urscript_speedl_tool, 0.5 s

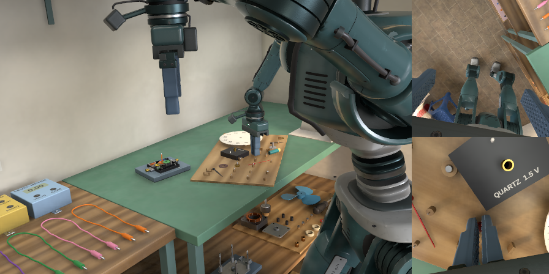R 150 549 1435, 0 100 -1, -42 0 91, 6. L -63 161 694, 0 100 0, -3 0 100, 110. Base. Camera 571, -2 32 95, 100 5 0

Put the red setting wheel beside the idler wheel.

speedl(in_tool([0.002, 0.000, -0.059, 0.00, 0.00, -0.02]), a=5) # right
rq_move(239) # right
speedl(in_tool([0.000, 0.000, 0.000, 0.00, 0.00, 0.00]), a=5) # left
rq_move(0) # left
set_base([0.000, 0.000, 0.000])
